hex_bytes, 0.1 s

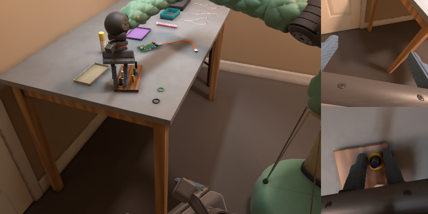R -151 562 864, 1 93 -36, -100 0 -3, 27. L -8 451 292, -58 47 67, 76 2 65, 110. Camera 591, 0 62 79, 100 0 0

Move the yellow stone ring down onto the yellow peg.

80D7FD7DD800800800CC9800800800800800800000
